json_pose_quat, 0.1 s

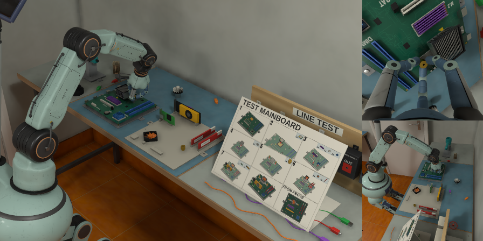R 524 145 42, 1 37 -93, 88 44 18, 13, tips 0 -14 146, 14 7 147, -11 7 145. Base. Camera -658 -1385 1148, 58 61 -54, 72 -69 0
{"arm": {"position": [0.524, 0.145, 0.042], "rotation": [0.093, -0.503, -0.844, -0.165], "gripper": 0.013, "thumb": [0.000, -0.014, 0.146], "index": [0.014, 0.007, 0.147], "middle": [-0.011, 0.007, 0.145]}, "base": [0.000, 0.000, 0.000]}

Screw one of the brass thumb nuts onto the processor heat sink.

{"arm": {"position": [0.524, 0.146, 0.043], "rotation": [0.135, -0.703, -0.685, -0.136], "gripper": 0.000, "thumb": [0.000, -0.004, 0.141], "index": [-0.001, -0.001, 0.138], "middle": [-0.003, 0.000, 0.140]}}
